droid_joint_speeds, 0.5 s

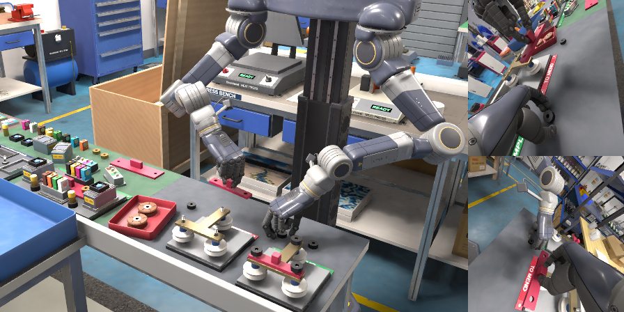R joints 30 49 -67 90 69 -78 -38, 456 -16 134, 0 -1 -100, 12 99 -1, 4, tips 15 34 124, 17 61 125, 6 45 63, -10 42 56, -22 42 51. L joints 71 46 -108 99 53 -47 -14, 425 132 16, 0 0 -100, -66 76 0, 35, tips 15 -22 125, 24 -71 125, 6 -72 125, -10 -41 66, -22 -39 59. Torso joints 647. Base. Camera 1419 593 746, -77 -48 -43, -54 84 3

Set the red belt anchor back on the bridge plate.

[-0.60, 0.52, 0.31, -1.24, 0.42, 0.01, -0.73, 1.00, 0.000, 0.000, 0.000, 0.000, 0.000, 0.000, 0.000, 0.000, 0.000, 0.000, 0.000, 0.000, 0.000, 0.000, 0.000, 0.00, 0.00, 0.00, 0.00, 0.00, 0.00, 0.00, 0.63, 0.000, 0.000, 0.000, 0.000, 0.000, 0.000, 0.000, 0.000, 0.000, 0.000, 0.000, 0.000, 0.000, 0.000, 0.000, 0.001, 0.000, 0.000, 0.000]
